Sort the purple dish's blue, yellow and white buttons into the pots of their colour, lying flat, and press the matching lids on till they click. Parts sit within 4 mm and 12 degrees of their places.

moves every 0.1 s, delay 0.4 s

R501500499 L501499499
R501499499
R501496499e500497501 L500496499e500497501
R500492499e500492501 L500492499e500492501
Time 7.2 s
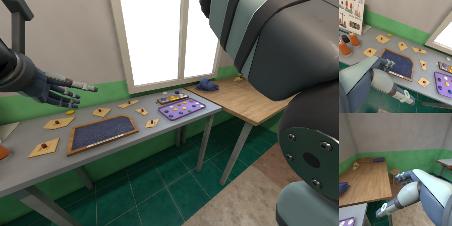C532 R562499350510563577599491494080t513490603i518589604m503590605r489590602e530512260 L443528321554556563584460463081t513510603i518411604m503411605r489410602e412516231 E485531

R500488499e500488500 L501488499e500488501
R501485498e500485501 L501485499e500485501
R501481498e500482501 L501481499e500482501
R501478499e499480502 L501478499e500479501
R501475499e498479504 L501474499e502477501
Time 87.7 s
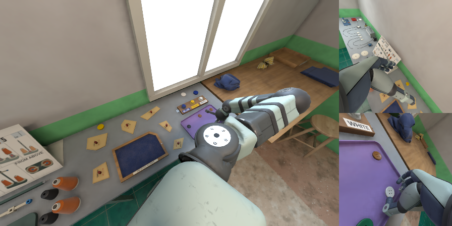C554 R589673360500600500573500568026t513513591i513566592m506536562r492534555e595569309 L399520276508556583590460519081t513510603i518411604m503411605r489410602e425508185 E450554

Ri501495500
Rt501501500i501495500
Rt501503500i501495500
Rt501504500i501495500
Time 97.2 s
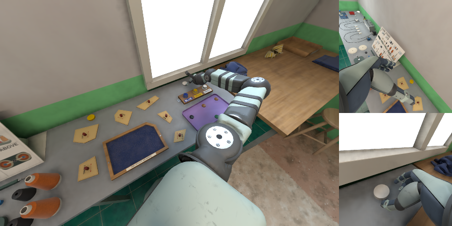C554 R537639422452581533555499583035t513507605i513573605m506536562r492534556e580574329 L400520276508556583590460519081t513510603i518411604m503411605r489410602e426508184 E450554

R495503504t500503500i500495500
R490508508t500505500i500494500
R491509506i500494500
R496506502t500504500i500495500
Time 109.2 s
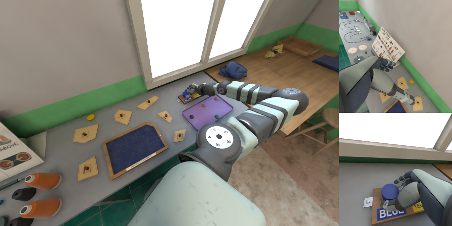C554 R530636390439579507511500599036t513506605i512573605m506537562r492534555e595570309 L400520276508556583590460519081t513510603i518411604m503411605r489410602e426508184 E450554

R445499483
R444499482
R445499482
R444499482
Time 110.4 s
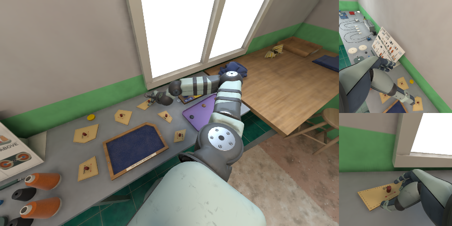C554 R467634372439579507511500599036t513506605i512573605m506537562r492534555e559576343 L400520276508556583590460519081t513510603i518411604m503411605r489410602e426508184 E450554

R445499482
R445499482
R444500482
R444499482
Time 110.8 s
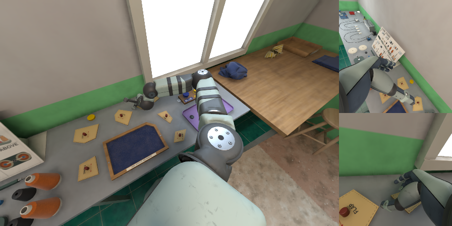C554 R444634366439579507511500599036t513506605i512573605m506537562r492534555e532579349 L400520276508556583590460519081t513510603i518411604m503411605r489410602e426508184 E450554

R445499482e448503476
R445499482e450503472
R447502483e453503469
R452506485e458504467
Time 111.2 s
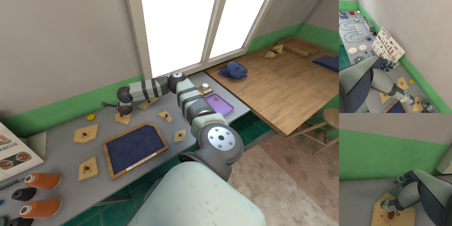C554 R420634359439579507511500599036t513506605i512573605m506537562r492534555e507579345 L400520276508556583590460519081t513510603i518411604m503411605r489410602e427508184 E450554

R463510488e468508471
R474512492e477509476
R486509496e486505485
R495504498
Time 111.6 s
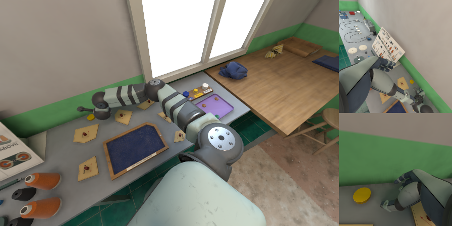C554 R397634353439579507511500599036t513506605i512573605m506537562r492534555e486580334 L400520276508556583590460519081t513510603i518411604m503411605r489410602e427508184 E450554

hold
hold
hold
hold
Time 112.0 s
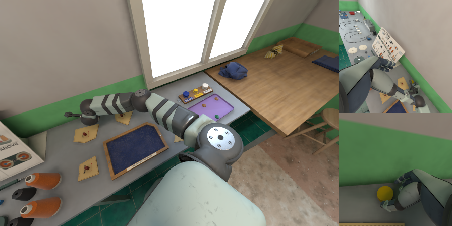C554 R385639349439579507511500599036t513506605i512573605m506537562r492534555e476582324 L400520276508556583590460518081t513510603i518411604m503411605r489410602e427508184 E450554

hold
R502500501
hold
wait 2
R497504499t500503500i500497500
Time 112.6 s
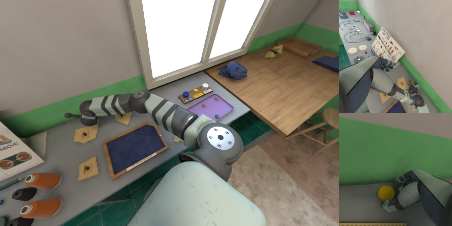C554 R384639349439579507511500599036t513506605i512573605m506537562r492534555e475583324 L400520276508556583590460518081t513510603i518411604m503411605r489410602e427508184 E450554

R494509499t500505500i500496500
R494510499i500496500
R498506500t500504500i500495500
Rt500504500i500495500
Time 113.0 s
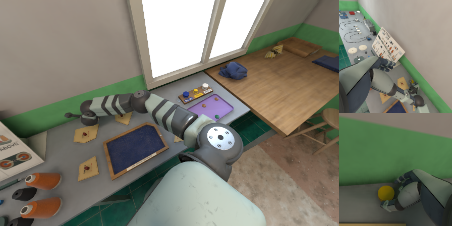C554 R384640349439579507511500599036t513506605i512573605m506537562r492534555e475583324 L400520276508556583590460518081t513510603i518411604m503411605r489410602e427508184 E450554

R502500500t500504500i500495500
Rt500504500i500495500
Rt500501500i501497500
Rt500507499i501492499m500500499r500500499
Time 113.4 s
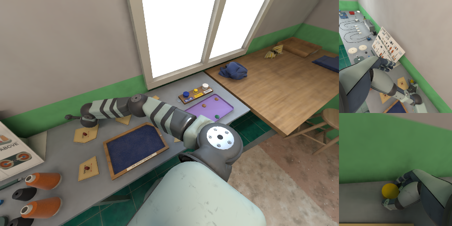C554 R382644349439579507511500599029t513511605i512567605m506537562r492534555e473585321 L400520276508556583590460518081t513510603i518411604m503411605r489410602e427508184 E450554

Rt500513498i501487498m500500497r500500497
R501497499t500515498i501486497
R502495500t501516498i502484497m500500497
R508490502t501516497m500500497r500500498
R517485505r500500498
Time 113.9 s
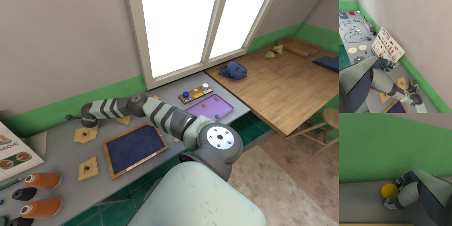C554 R382644349439579507511500599026t513512605i513564606m506537562r492534555e473585321 L400520276508556583590460518081t513510603i518411604m503411605r489410602e427508184 E450554

R528478508i501485497m500500497r500500498
R536474511500501500500
R542474513m500500498r500500498
R546481514500502500500m500500498
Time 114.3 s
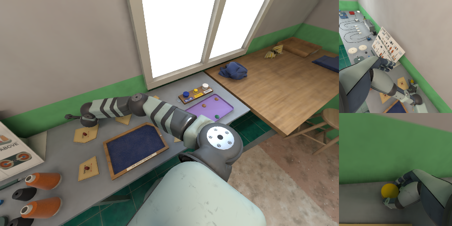C554 R383642350439579507511500599024t513513605i513563605m506537558r492534552e474584322 L400520276508556583590460518081t513510603i518411604m503411605r489410602e427508184 E450554

R551489516e541499528
R553496516m500501498r500501498e545502525
R555500516499501500500e548502522
R553499516499502500500e546499518
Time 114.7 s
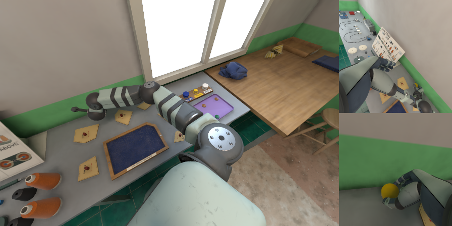C554 R396633354439579508512500599024t513513604i513563605m506537555r492534550e485579334 L400520276508556583590460518081t513510603i518411604m503411605r489410602e427508184 E450554

R553499516500502500500e548499514
R553500516r499501500e552499511
R553500516500501500500e555500508
R554499516e555499504
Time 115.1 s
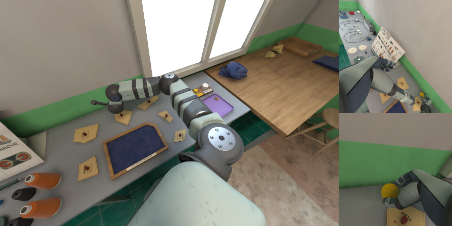C554 R418630360439579509514500599024t513513604i512563605m506538553r492534548e504578344 L400520276508556583590460518081t513510603i518411604m503411605r489410602e427508184 E450554

R553499515500502499500e556498499 Le500501502
R553499515
R552498516500502500500
R552501515
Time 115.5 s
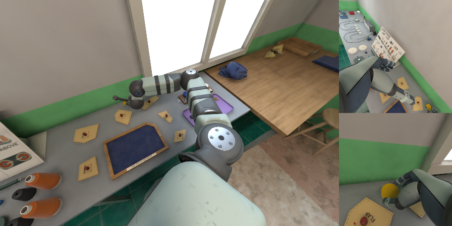C554 R440630367439578510516500599024t513513604i512563605m506538553r491535547e526578349 L400520276508556583590460518081t513510603i518411604m503411605r489410602e427508184 E450554

R553499516500501500500
R553499516500501500500
R552499516
R552499515500501500500
